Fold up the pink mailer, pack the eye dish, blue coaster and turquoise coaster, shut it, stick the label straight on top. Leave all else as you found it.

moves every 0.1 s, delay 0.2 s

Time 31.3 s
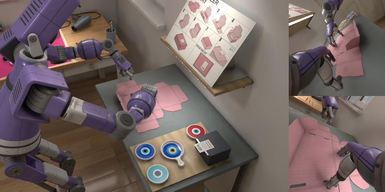C541 R504767537502600503515496599096t514489623i521603625m504601626r488603622e475707443 L472763588522598502431514571035t515488611i515419612m506457575r490460566e378718585

R498518495 L502512499
R498518496m500485501 L502510498
R498518497t499507501 L503505496
R497518497m501487502 L504503494
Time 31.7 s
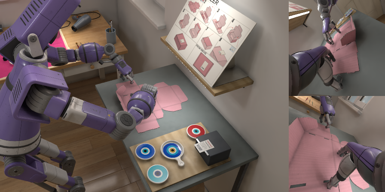C541 R504767537502600503515496599096t514489623i521603625m504600625r488603622e475707444 L472769588522598502431514571035t515488611i515419612m506457575r490460566e379719583

L504503492
Rt500507501m501489502 L503503493
L502502496
Rt501506501m501490502
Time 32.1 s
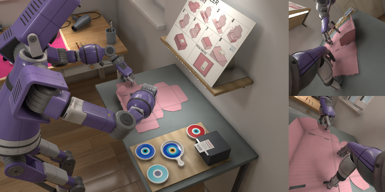C541 R504767537502600503515497599096t513489623i521603625m504599625r488603622e475707444 L473769586522597503431514571035t514488611i515419612m506457575r490460566e379720583

Rm501491503 Lt502499500
Rm501492503
hold
Rt502506501m502493502 Lt503499500
Rm502494502 L502503498
Rt502505501m502495502 L503503497
Rt502505501m501495502 L503503496t503498500
Rm501496502
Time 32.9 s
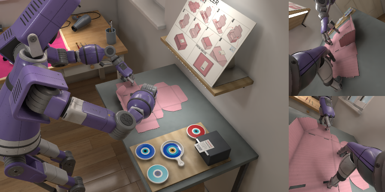C541 R504767537502600503515497599096t514490623i521603625m504599626r488603622e475707444 L473769586522597503431514571036t514488611i515419612m506457575r490460566e379720583

Rm501497502 Lt504497500
Rt503505501 Lt504497499
Rm501498502
Rm501499502 Lt504496499
Rm501500502
L502501496t504496499
Rm501501502 L502497496
Rt504505501 L502493496499499500500t505495499
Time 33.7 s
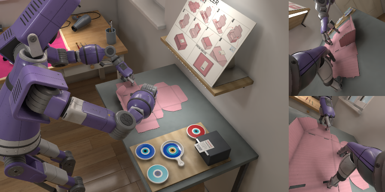C541 R504767537502600503515497599096t514490623i521603625m504600626r488603622e475707444 L473769585522598503431513571036t514489611i515419612m506457575r490460566e379720583

Rm501502502 L502490496
Rm501503501 L502489495
L502487495
Rm500504501 L503486494t505494498
